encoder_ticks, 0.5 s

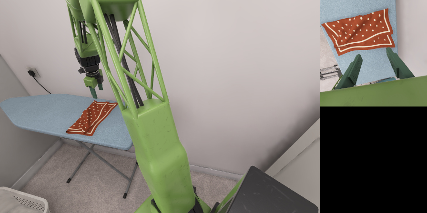R joints 8 21 114 1 32 -45, 754 -91 1054, 21 -2 -98, 59 -80 15, 66. Torso joints 580. Base. Camera 0 134 1513, 55 -55 -63, -71 -71 0
2134,2291,3348,2055,2413,1534,66,580,0,0,2048

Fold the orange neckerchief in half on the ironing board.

2153,2420,3246,2049,2480,1529,43,580,0,0,2048
